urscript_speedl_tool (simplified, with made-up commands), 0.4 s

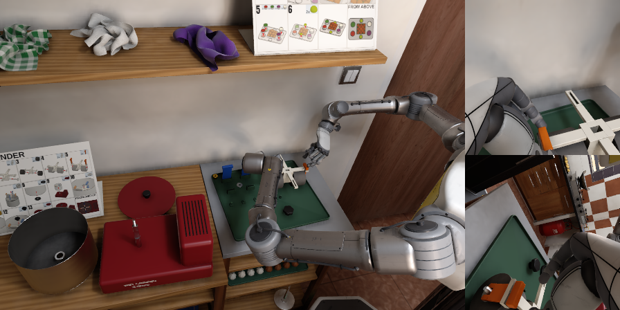R 397 953 1031, -56 82 -9, 12 -2 -99, 22, tips 14 23 133, 17 75 135, 7 47 79, -11 43 70. L 229 985 992, 53 84 14, 27 -1 -96, 18, tips 15 -27 134, 16 -73 135, 7 -49 68, -11 -46 60. Base. Camera 1915, 5 67 74, 100 -7 0

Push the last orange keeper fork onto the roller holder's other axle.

right: speedl(in_tool([0.056, -0.010, 0.004, -0.15, -0.50, -0.20]), a=5)
right: rq_move(183)
right: set_thumb([0.001, 0.000, 0.002])
right: set_index([0.000, 0.000, 0.000])
right: set_middle([0.000, 0.000, -0.003])
right: set_ring([0.000, 0.003, 0.001])
left: speedl(in_tool([0.000, -0.001, 0.001, 0.00, 0.00, 0.00]), a=5)
left: rq_move(247)
left: set_thumb([0.000, 0.000, 0.000])
left: set_index([0.000, 0.000, 0.000])
left: set_middle([0.000, 0.000, 0.000])
left: set_ring([0.000, 0.000, 0.000])
set_base([0.000, 0.000, 0.000])
